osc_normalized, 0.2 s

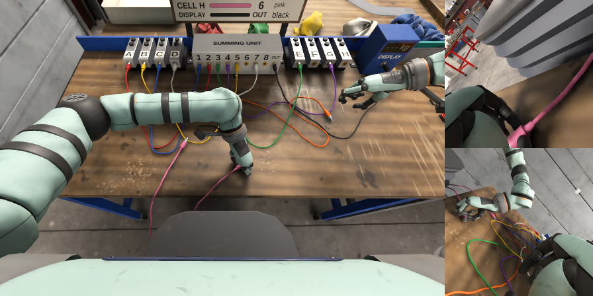R 431 -321 143, 4 29 -96, 14 94 30, 14, tips 14 21 91, 14 58 92, 5 36 62. L 314 -52 0, -1 0 -100, 80 60 0, 2, tips 15 -28 89, 15 -48 91, 5 -36 59. Base. Head 0 57. Camera 112 -2 526, 45 0 -89, 0 -100 0

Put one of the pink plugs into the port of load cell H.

[0.000, 0.000, 0.000, 0.000, 0.000, 0.000, 0.66, 0.000, 0.000, 0.000, 0.000, 0.000, 0.000, 0.000, 0.000, 0.000, 0.000, 0.000, 0.000, 0.000, 0.000, 0.000, 1.00, 0.000, 0.000, 0.000, 0.000, 0.000, 0.000, 0.000, 0.000, -0.008, 0.000, 0.000, 0.000, 0.000, 0.000]
